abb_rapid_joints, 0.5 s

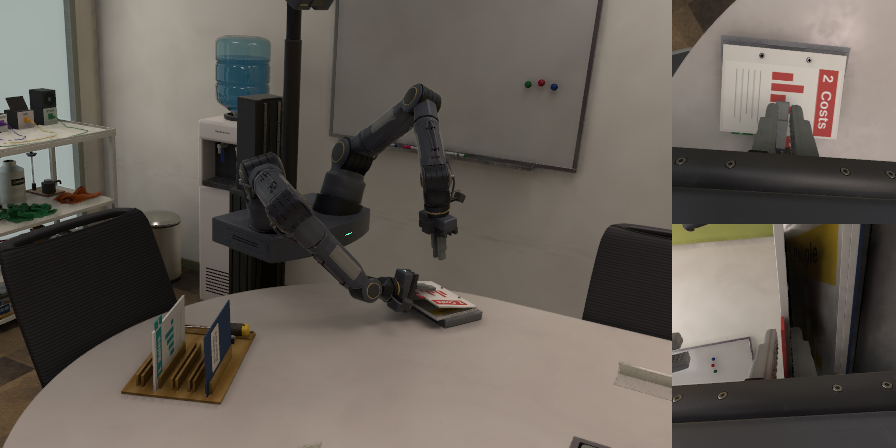R joints 31 80 27 92 69 35 -78, 523 9 61, 32 92 -21, -7 -20 -98, 13. L joints -19 55 11 79 -42 64 -58, 529 31 171, 5 17 -98, 95 -30 0, 12. Torso joints 539. Base. Camera 1500 -1588 836, -61 73 -30, 76 65 5
T_ROB_R: MoveAbsJ [31.4,80.1,26.7,91.9,69.3,35.0,-77.6], vmax, fine, tool0;
T_ROB_R: g_MoveTo 12.6;
T_ROB_L: MoveAbsJ [-18.5,55.4,10.6,79.1,-41.6,64.1,-58.1], vmax, fine, tool0;
T_ROB_L: g_MoveTo 11.9;
Set_torso [539.5];
Set_base [0.0,0.0,0.0];

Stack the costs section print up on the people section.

T_ROB_R: MoveAbsJ [34.1,76.4,24.1,94.3,66.2,37.8,-75.8], vmax, fine, tool0;
Set_base [-0.2,0.0,0.0];
